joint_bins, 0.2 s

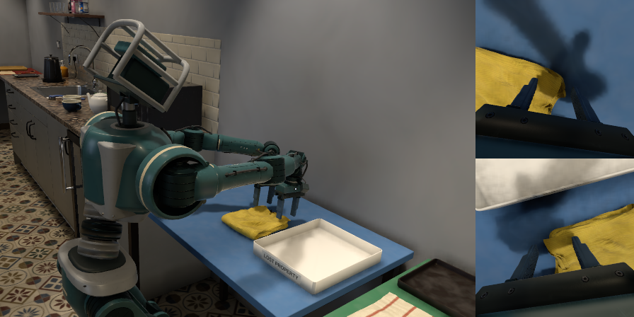R joints 87 0 -105 35 104 -83 -56, 596 -62 850, -9 1 -100, -100 0 9, 61. L joints 82 2 -90 37 -92 89 125, 594 70 849, -10 1 -100, 100 1 -10, 61. Torso joints 356. Base. Camera -412 -1050 1507, 58 75 -31, 80 -60 5

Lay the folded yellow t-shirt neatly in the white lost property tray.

123 125 128 122 126 130 125 141 124 123 128 117 128 126 122 140 128 128 128 128
